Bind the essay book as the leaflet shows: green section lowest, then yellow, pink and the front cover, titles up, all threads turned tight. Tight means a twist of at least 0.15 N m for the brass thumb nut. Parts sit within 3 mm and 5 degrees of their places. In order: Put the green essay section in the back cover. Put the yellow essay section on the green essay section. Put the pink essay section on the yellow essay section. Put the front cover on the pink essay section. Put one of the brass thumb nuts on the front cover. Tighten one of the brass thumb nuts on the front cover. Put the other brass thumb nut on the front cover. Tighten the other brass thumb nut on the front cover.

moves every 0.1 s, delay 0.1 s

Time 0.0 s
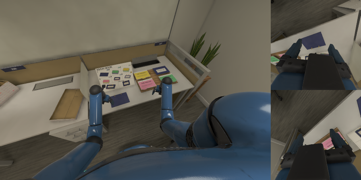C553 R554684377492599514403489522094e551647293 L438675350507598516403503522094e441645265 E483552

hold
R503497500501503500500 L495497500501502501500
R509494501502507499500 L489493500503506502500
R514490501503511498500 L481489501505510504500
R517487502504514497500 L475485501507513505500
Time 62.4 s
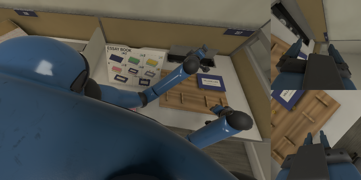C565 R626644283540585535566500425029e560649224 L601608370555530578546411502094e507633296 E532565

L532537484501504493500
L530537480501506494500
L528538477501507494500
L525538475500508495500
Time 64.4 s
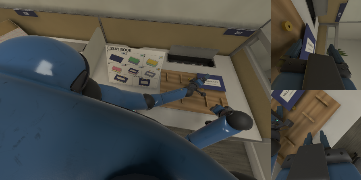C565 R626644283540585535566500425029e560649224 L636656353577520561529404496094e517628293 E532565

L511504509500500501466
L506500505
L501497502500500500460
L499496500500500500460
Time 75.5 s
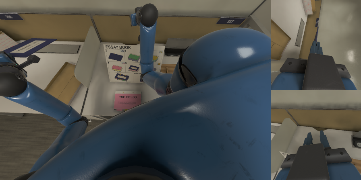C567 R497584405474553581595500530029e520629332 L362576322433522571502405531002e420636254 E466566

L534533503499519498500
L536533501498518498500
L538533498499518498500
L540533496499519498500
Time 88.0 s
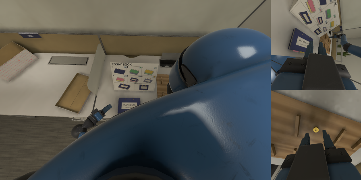C567 R620707375500600500590500544046e569635315 L452663290553544572563423501021e473641186 E466566

R499521501500499500488
R500522501
R500518501
R500512500
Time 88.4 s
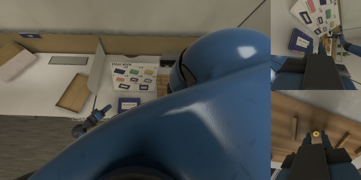C567 R619715375500600500589500545034e570633316 L452663290553544572563423501021e473641186 E466566

R500505500
hold
hold
R500500500500500500466
R500500500
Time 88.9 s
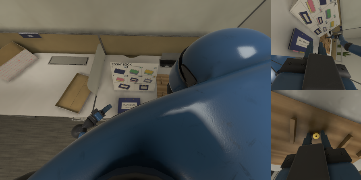C567 R619717375500600500589500545034e571633317 L452663290553544572563423501021e473641187 E466566

hold
hold
hold
hold
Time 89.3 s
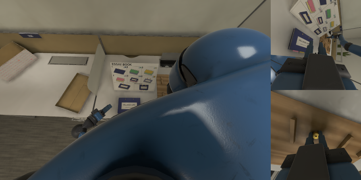C567 R619717375500600500589500545020e571633317 L452663290553544572563423501021e473641186 E466566

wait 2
R500486500
R498473499500499500500
R488474496500493501500
R478480492500487501500
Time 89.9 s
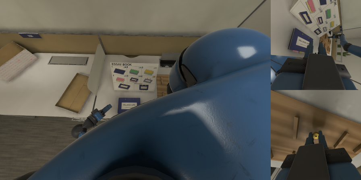C567 R618710375500600500588500547020e569634315 L452663290553544572563423501021e473641186 E466566

R473486489499483500500
R471490487499482500500
R471491486500481501500
R471491485500481501500
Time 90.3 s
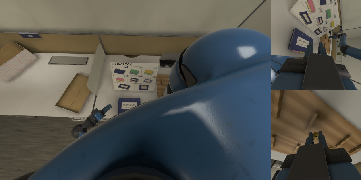C567 R607704370500600500574500568020e560641307 L453663290553544572563423501021e473641186 E466566

R471490483499482500500
R471489482499482500500
R470488483500482501500
R468489485500482501500
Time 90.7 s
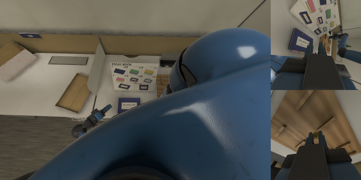C567 R594699363500600500552500586020e551646297 L452663290553544572563423501021e473641186 E466566

R467490487500482500500
R466491488500482500500
R465492489499482501500
R465493489499482501500
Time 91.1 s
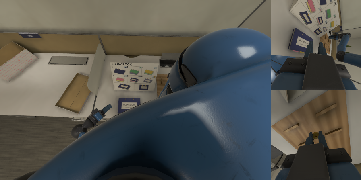C567 R579695357500600500526500597020e543648288 L452663290553544572563423501021e473641186 E466566

R465493489500482500500
R465494489500482500500
R465495490500482501500
R465495490500482501500
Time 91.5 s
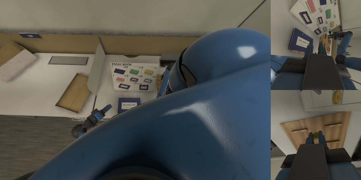C567 R564692352501600500498500600020e538649279 L453663290553544572563423501021e473641186 E466566

R466496489500482501500
R466497489500482501500
R466498489500482500500
R466499488500482500500
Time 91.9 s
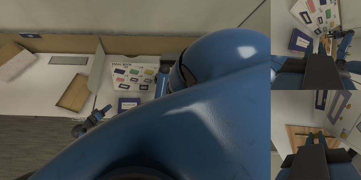C567 R548690347500600500470500595020e536649271 L452663290553544572563423501021e473641186 E466566

R468499487500482501500
R469499487500482501500
R470500486500482501500
R473500487500484501500
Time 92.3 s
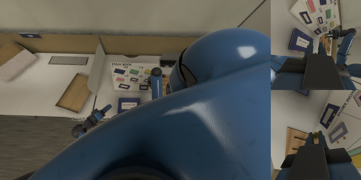C567 R534690341501600500445500583020e538648264 L453663290553544572563423501021e473641187 E466566

R484500492500490500500
hold
hold
hold
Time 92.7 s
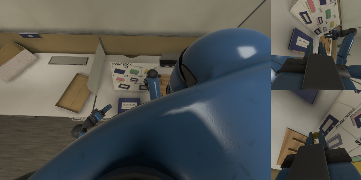C567 R528690338501600500435500576020e540648261 L453663290553544572563423501021e473641187 E466566

R489500495499492500500
R477500489500484500500
R474501487500482500500
R475502487500482501500
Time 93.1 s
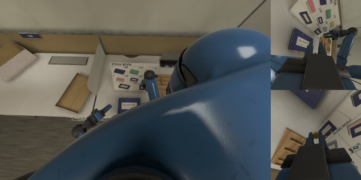C567 R522690335501600500424501565020e541648260 L452663290553544572563423501021e473641186 E466566

R476502489500482501500
R477503490500482501500
R477505491499482501500
R477505491499482500500
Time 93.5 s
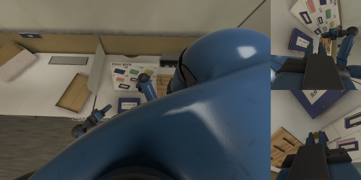C567 R511691330500600500409500541020e545647259 L452663290553544572563423501021e473641186 E466566

R476505493500482500500
R475507494500482501500
R474508495500482501500
R472508496500482501500
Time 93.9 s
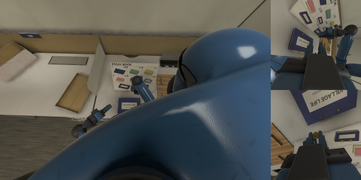C567 R501695327501600500401501514020e547648263 L452663290553544572563423501021e473641187 E466566

R471508495500482500500
R471508495500482500500
R471509494500482501500
R471509492500482501500
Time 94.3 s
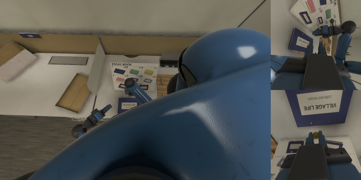C567 R488698324501600500401501486020e545649269 L452663290553544572563423501021e473641186 E466566

R472508490500483500500
R475507490499485500500
R482509492499489501500
R489511495500493501500
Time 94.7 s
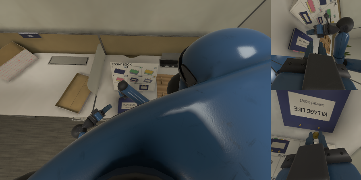C567 R476702320501600500407501463020e541649274 L453663290553544572563423501021e473641186 E466566

R495508498
R498503499500499500500
hold
hold
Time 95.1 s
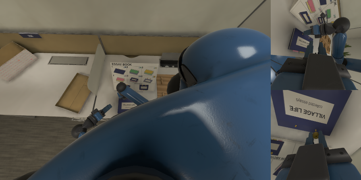C567 R474705319501600500409500458020e540649275 L452663290553544572563423501021e473641186 E466566

R500500500
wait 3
R500505500500499501500
R500511500
R500512500
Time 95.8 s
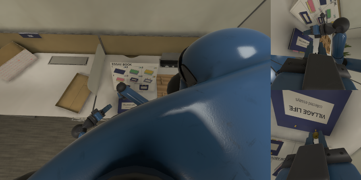C567 R474706319500600500409500458020e540649275 L452663290553544572563423501021e473641186 E466566

R500509500
R500505500
R501503500
R501503500
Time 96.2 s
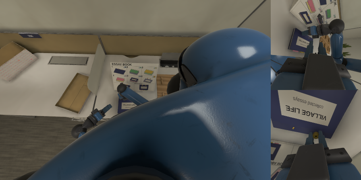C567 R474711319500600500409500457020e541649274 L452663290553544572563423501021e473641186 E466566

R500503500
R500502500
R500502500
R500502500
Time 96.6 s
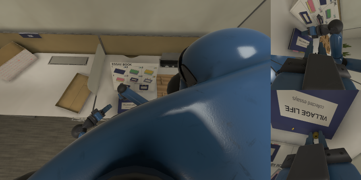C567 R474712319500600500409500457020e541649274 L452663290553544572563423501021e473641186 E466566

R500502500
hold
hold
R500501500500522500500 L501505499502503504497
R500501500500544500500 L502511499505506508493
